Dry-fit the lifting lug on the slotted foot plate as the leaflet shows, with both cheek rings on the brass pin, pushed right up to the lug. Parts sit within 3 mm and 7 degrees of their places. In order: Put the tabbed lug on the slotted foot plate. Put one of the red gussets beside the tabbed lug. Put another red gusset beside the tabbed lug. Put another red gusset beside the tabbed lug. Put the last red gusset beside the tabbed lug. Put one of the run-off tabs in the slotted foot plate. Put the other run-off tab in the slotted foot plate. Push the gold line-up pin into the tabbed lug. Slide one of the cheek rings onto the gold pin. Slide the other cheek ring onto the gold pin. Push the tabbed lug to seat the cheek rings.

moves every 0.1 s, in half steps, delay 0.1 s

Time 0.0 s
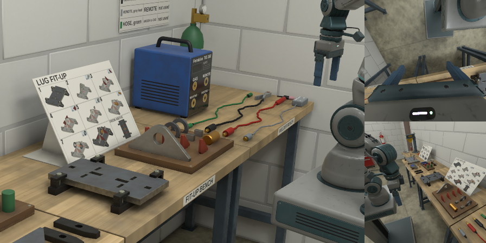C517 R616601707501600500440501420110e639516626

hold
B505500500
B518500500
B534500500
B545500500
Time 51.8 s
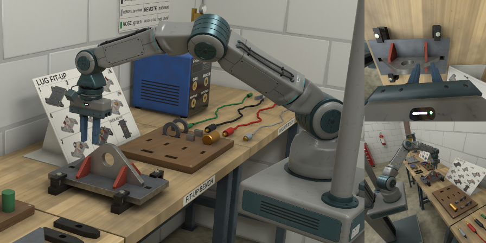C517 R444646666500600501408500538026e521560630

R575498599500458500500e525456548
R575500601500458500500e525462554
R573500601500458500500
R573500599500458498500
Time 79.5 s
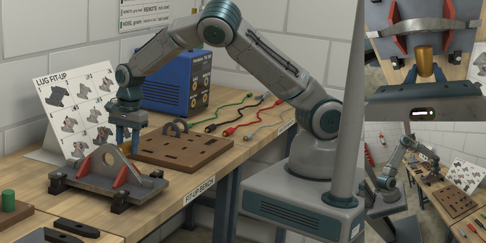C517 R467658679500600500412500547040e526552632

R496502490
hold
hold
hold
hold
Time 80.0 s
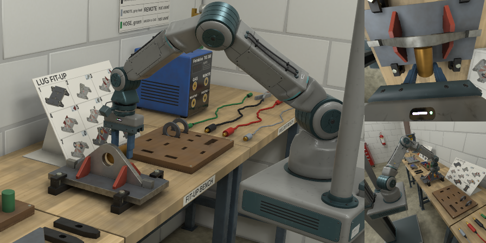C517 R465660676500600500412500547040e525553630

hold
R502496502
hold
R502496500
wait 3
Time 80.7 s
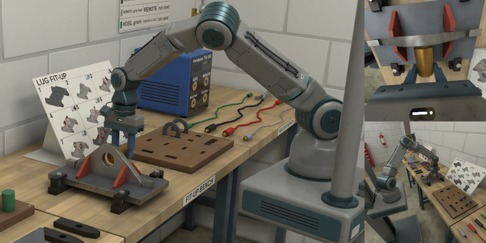C517 R466660676500600500412500547040e525553631

R500496498
R498496494500500500500
R496496490
R496496490
R496496490
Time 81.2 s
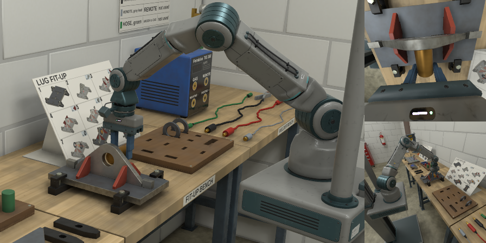C517 R465660674500600500412500547040e525554630

R496494490
R496494490
R496496490
R496496492
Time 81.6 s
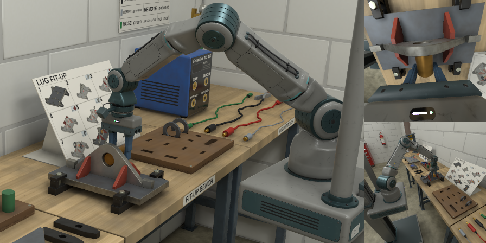C517 R464660672500600500412500547040e525554629

R496494492
R496494490
R496496490
R496496490
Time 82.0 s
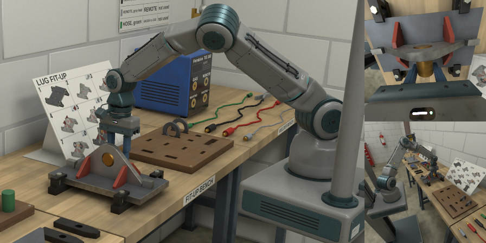C517 R463660671500600500412500547040e525554628

R496496490
R496494490
R496494490
R496496490
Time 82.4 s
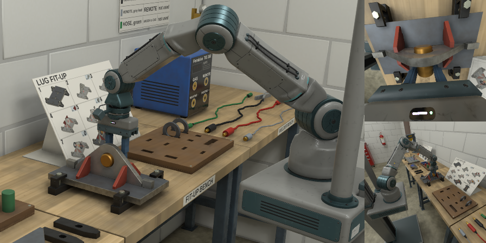C517 R462660669500600500412500547040e525555627

R496496490
R496494490
R496494490
R496496492
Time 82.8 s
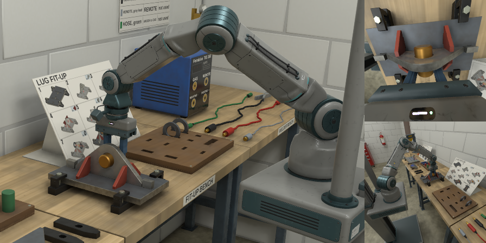C517 R461660666500600500412500547040e525555626

R496496494
hold
hold
hold
